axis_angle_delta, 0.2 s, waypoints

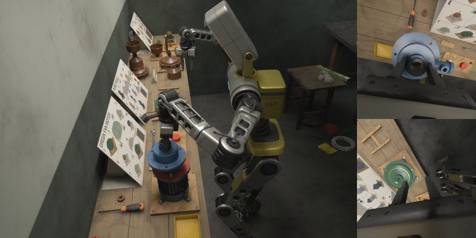R 330 -419 282, 0 0 -100, -98 19 0, 44. L 380 316 303, 17 2 -99, 12 -99 0, 52. Base. Camera 195 1229 1064, 11 -81 -57, -99 -8 -8

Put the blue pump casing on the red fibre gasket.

right position: 0.0 -0.1 0.0; rotation: -1.00 0.04 -0.02 0.2
left position: -1.0 -1.7 -0.4; rotation: -0.07 -0.43 0.90 0.9; gripper: 4.2
base: 0.0 0.0 0.0
